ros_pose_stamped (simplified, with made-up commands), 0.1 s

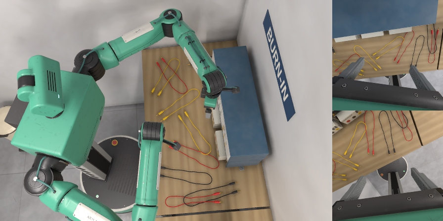R 423 7 408, 0 0 -100, 0 -100 0, 110. L 599 249 410, 0 0 -100, 0 -100 0, 110. Base. Camera 625 -289 1611, -16 36 -92, 97 24 -8
right_pose: {position: {x: 0.4235, y: 0.0070, z: 0.4080}, orientation: {x: -1.000, y: 0.000, z: 0.001, w: 0.000}}
right_gripper: {position: 0.1100}
left_pose: {position: {x: 0.5989, y: 0.2490, z: 0.4098}, orientation: {x: 1.000, y: 0.000, z: 0.000, w: 0.000}}
left_gripper: {position: 0.1100}
base: {forward: 0.0000, left: 0.0000, turn_left: 0.000}

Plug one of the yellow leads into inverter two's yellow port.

right_pose: {position: {x: 0.4243, y: 0.0085, z: 0.4076}, orientation: {x: -1.000, y: 0.000, z: 0.001, w: 0.000}}
left_pose: {position: {x: 0.5999, y: 0.2506, z: 0.4089}, orientation: {x: 1.000, y: 0.001, z: -0.001, w: 0.000}}
base: {forward: 0.0163, left: -0.0530, turn_left: 0.066}
